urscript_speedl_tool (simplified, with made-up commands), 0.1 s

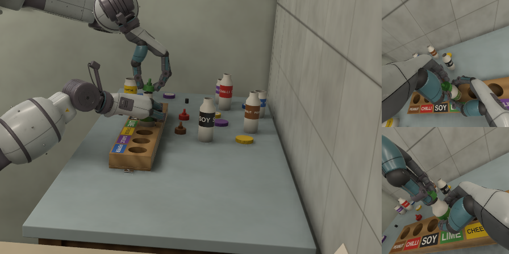R -101 474 1674, 26 47 84, 96 0 -29, 42, tips 22 26 153, 34 87 155, 9 89 155. L -101 384 1681, -6 99 -10, -96 -8 -26, 28, tips 22 -34 153, 34 -82 155, 9 -82 154. Base. Camera 554, 2 29 96, 100 -7 0

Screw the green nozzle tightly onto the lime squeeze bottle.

right: speedl(in_tool([0.000, 0.000, 0.000, 0.00, 0.00, 0.00]), a=5)
right: rq_move(198)
right: set_thumb([0.000, 0.000, 0.000])
right: set_index([0.000, 0.000, 0.000])
right: set_middle([0.000, 0.000, 0.000])
left: speedl(in_tool([0.002, 0.000, 0.020, 0.04, 0.00, 0.02]), a=5)
left: rq_move(226)
left: set_thumb([0.000, 0.000, 0.000])
left: set_index([0.000, 0.000, 0.000])
left: set_middle([0.000, 0.000, 0.000])
set_base([0.000, 0.000, 0.00])
